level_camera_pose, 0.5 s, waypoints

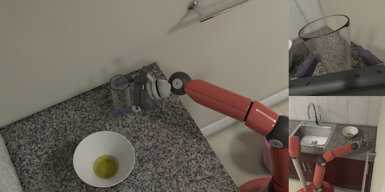R -140 1353 870, -95 32 -1, -1 0 100, 105. Camera 1417, -3 84 54, 100 3 0
R465838467405532499499500600105

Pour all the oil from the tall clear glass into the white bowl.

R479832468405532499499500600110
